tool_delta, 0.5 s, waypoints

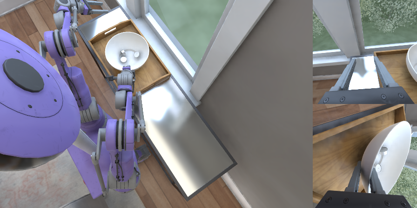R -143 1076 527, -4 77 64, -5 -64 77, 20. L -291 971 864, 70 55 46, 55 0 -84, 56. Camera 1960, 2 96 28, 100 -2 0

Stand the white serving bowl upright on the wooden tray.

R499496505496499501480 L501501499500500500499
